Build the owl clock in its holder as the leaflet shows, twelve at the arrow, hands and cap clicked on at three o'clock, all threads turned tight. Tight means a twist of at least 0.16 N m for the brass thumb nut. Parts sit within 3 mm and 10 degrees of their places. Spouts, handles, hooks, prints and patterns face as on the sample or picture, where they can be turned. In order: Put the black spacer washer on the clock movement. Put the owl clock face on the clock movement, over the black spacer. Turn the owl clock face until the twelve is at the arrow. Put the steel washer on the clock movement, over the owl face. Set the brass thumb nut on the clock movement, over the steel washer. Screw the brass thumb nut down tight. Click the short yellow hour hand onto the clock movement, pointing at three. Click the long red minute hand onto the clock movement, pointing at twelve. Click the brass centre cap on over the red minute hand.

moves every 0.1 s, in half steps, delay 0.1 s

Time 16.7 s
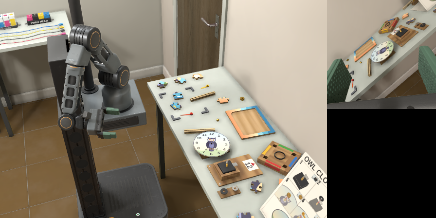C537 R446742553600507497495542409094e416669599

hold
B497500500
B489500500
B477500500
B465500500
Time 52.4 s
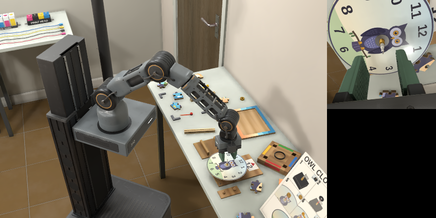C537 R556784546504600498596496528040e489687574

R483486489487478480500
R484490491489482483500
R487494493491486487500
R494496497494492492500
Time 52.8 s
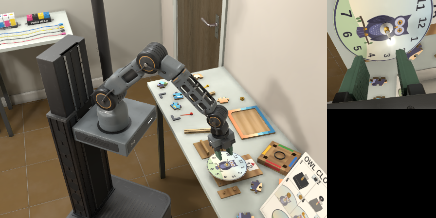C537 R553780544519598491589486543040e482679575

hold
hold
hold
B497500505
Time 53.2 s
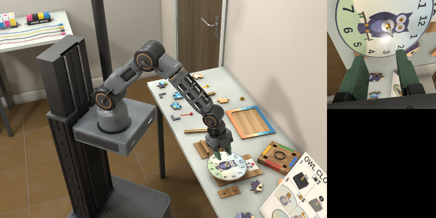C537 R552779543523597489587485547040e480678576

B490500518
B479499537
R497498504500498500500 B470499554
R498498505 B466498562
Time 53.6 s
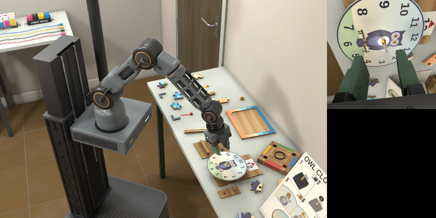C537 R551780555523597491584485553040e478678580

B467498561
B471498552
B479499535
B490500515
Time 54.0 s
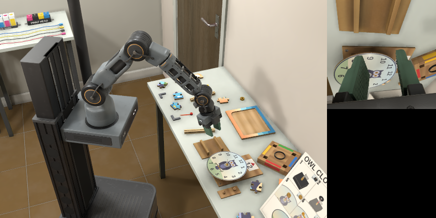C537 R544779583525597495573485566040e468678596

R502502495
hold
hold
hold
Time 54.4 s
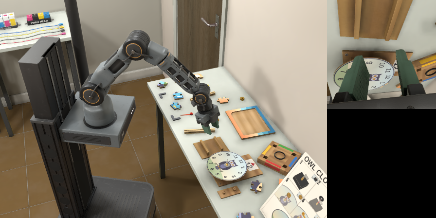C537 R544779584525597496572485567040e466678598

hold
hold
B504500507
B512500520
B523501536
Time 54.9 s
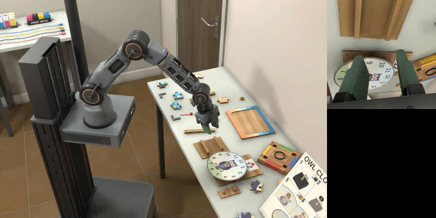C537 R544779584525597496572485567040e467678598

R504502503 B532501551
B538502561
B543503569
R499500503 B547503574
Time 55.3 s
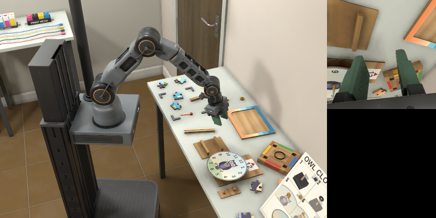C537 R558779602525597499563485576040e480678605

B548503574
B546503572
B542503567
B536502556
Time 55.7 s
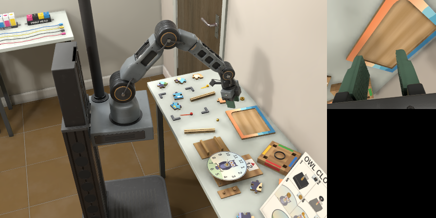C537 R576779635525597504545485588040e498678621

B528502543
R500498496 B519501529
B510501515
R500498496
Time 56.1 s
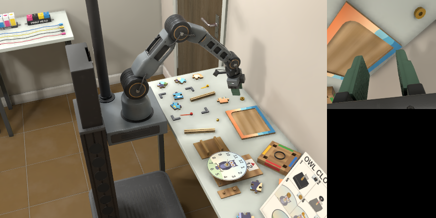C537 R583779658524597508532485594040e508678633

hold
hold
hold
R505502513496486505496 B500500500
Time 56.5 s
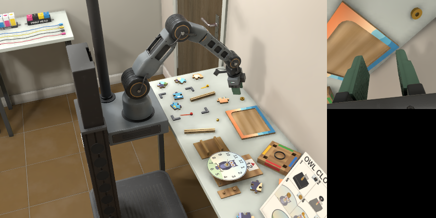C537 R583779658524597508532485594040e509678634

R509502529492470506500
R515506546488454511500
R518506556484442513500
R520508564485434515500
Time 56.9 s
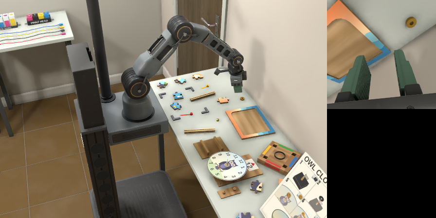C537 R586780665516599506508492599036e513683638

R522508567487430514500
R522514567489430513500
R521526566490434512500
R518552551494448510500
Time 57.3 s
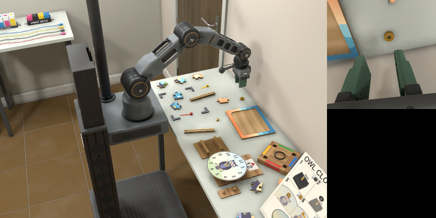C537 R590782677505600502465500594036e519693645

R512574535497464506500
R507572517499482503500
R504554507500494500500
R501526502
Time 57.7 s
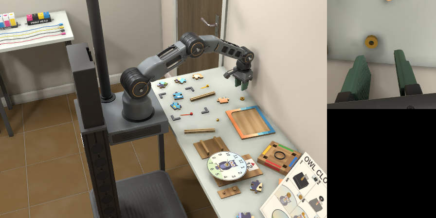C537 R592796686499600499440500580036e525710651

R499508498
hold
hold
R501512488
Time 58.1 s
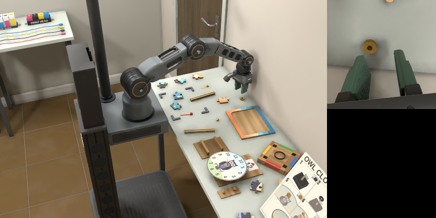C537 R592798686499600499440500580036e525710651

R499524478500502500500
R498536471500504500500
R499540473
R500538482500502500500
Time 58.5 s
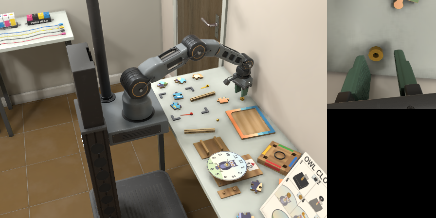C537 R592802682499600500441500581036e526711650

R501530493
R499520498
R500512500
hold
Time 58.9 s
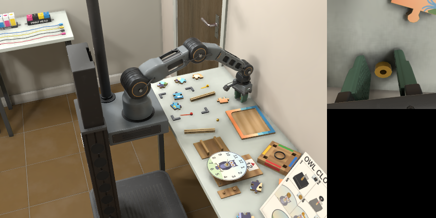C537 R592809679499600500442500581036e527714649

hold
R500500500500500500482
hold
hold
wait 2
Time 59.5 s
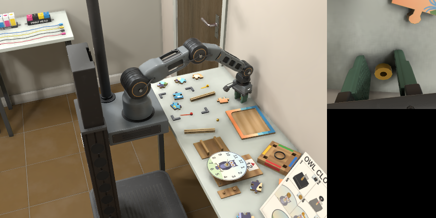C537 R592810679499600500442500581036e528714649

hold
hold
hold
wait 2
R500476500
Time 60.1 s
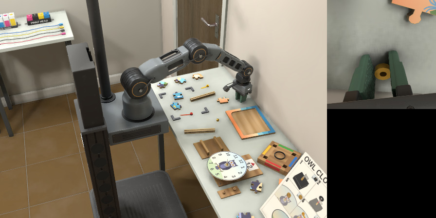C537 R592810679499600500442500581022e528714649

R500450500
R500422496499498498500
R497410490499496498500
R495404478501490497500
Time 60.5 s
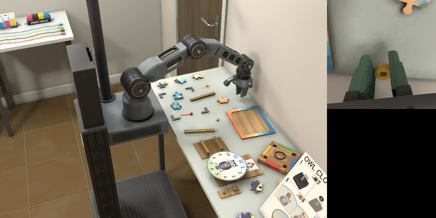C537 R592798679500600499441501581022e526708648

R493408461502484495500
R489426440502476492500
R486448426502470487500
R483470416502466483500
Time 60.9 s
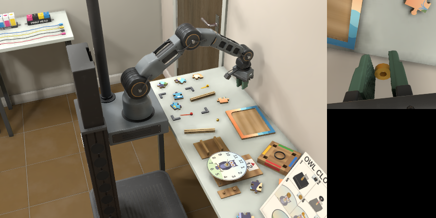C537 R590780667506600502429503570022e517689640

R484484414500466482500
R483490412497466481500
R482492410495466482500
R480492407492466481500
